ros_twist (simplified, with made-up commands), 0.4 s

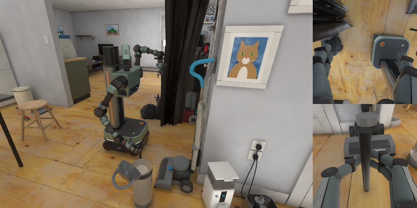R 294 -321 221, 94 1 -35, 1 -100 0, 12, tips 0 -14 144, 12 15 146, -12 15 146. L 313 327 822, 0 0 -100, 0 -100 0, 126, tips 0 75 145, 12 -74 147, -12 -74 147. Camera 769 -1419 1195, -25 89 -38, 96 28 1

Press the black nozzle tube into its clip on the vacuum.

right_twist: {linear: {x: 0.000, y: 0.000, z: 0.000}, angular: {x: 0.00, y: 0.00, z: 0.00}}
right_gripper: {position: 0.000}
right_thumb: {thumb_x: 0.000, thumb_y: 0.002, thumb_z: 0.000}
right_index: {index_x: 0.000, index_y: -0.007, index_z: -0.004}
right_middle: {middle_x: 0.000, middle_y: -0.006, middle_z: -0.004}
left_twist: {linear: {x: 0.000, y: 0.000, z: 0.000}, angular: {x: 0.00, y: 0.00, z: 0.00}}
left_gripper: {position: 0.126}
left_thumb: {thumb_x: 0.000, thumb_y: 0.000, thumb_z: 0.000}
left_index: {index_x: 0.000, index_y: 0.000, index_z: 0.000}
left_middle: {middle_x: 0.000, middle_y: 0.000, middle_z: 0.000}
